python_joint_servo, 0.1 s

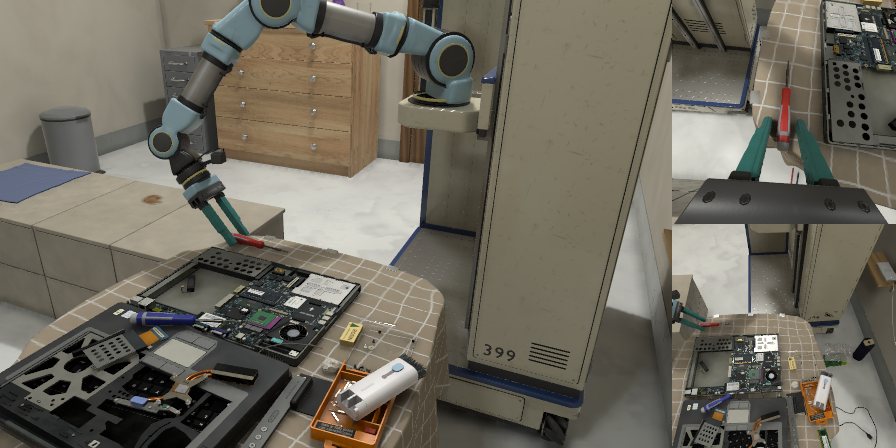R joints 52 68 5 78 23 68 26, 567 -446 17, 1 64 -77, 100 -1 0, 36. Torso joints 419. Camera 1417 174 513, -83 -38 -41, -42 91 0
arm.servo_j([0.909, 1.181, 0.079, 1.362, 0.397, 1.180, 0.456])
arm.gripper.move(0.036)
torso.move(0.419)

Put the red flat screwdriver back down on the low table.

arm.servo_j([0.909, 1.179, 0.079, 1.363, 0.397, 1.179, 0.456])
